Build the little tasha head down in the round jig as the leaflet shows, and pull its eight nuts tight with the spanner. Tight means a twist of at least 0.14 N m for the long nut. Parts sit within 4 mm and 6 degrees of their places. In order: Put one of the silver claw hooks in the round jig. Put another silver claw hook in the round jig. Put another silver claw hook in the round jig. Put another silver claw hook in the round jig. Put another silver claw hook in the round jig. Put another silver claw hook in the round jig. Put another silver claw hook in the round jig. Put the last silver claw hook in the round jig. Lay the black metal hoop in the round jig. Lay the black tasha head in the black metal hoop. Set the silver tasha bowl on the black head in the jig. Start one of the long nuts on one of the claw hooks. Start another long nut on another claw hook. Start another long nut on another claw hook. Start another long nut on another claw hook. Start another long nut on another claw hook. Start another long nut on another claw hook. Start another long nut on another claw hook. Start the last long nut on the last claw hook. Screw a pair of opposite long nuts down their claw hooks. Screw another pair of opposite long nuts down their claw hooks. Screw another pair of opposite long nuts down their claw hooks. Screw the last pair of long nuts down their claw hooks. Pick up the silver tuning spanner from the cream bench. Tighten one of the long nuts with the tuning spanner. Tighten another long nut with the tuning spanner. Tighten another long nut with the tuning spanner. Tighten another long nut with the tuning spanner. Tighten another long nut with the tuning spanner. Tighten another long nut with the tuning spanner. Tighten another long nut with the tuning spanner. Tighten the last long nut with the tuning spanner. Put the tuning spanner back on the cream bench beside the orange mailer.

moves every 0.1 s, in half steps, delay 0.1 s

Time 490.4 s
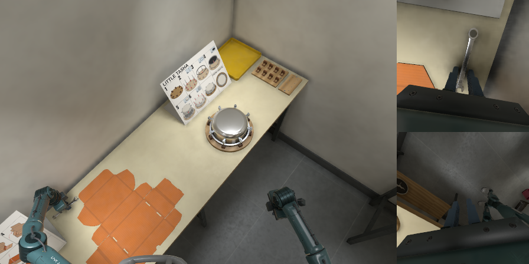C561 R559806316500600500521500402018e585757245 L306843333500600501431500572027e333751274

hold
hold
L500478500
L501452498500500500503
L507428493
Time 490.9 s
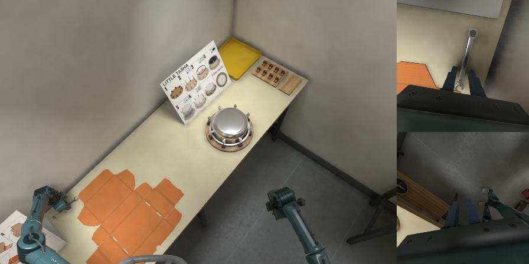C561 R559806316500600500521500402018e585757245 L306840333500600501431500572028e333750273

L516416487500500500508
L530416472
L544422459498500499511
L555428450
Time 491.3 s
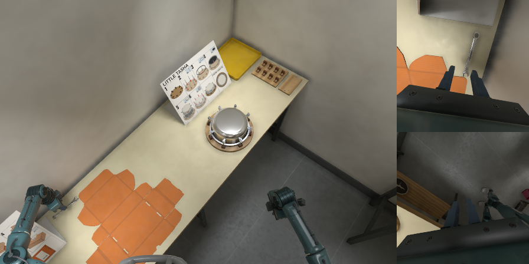C561 R559806316500600500521500402018e585757245 L311822329500600501431499573042e327743261

L561434447498500499510
L559442450e491516434
L551450455498500499503e496518447
L538464465e498516463
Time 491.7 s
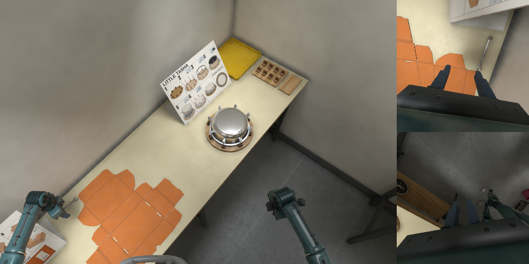C561 R559806316500600500521500402018e585757245 L324808318500600501431499573060e323745243

L527478477
L515490488
hold
hold
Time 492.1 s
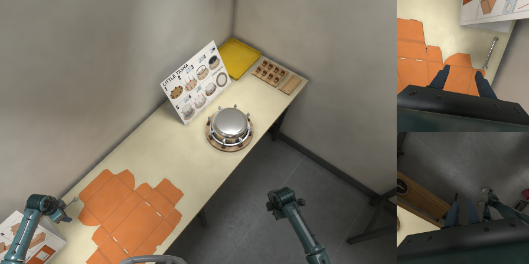C561 R559806316500600500521500402018e585757245 L329803314500600501431500573060e323747238

hold
hold
hold
hold
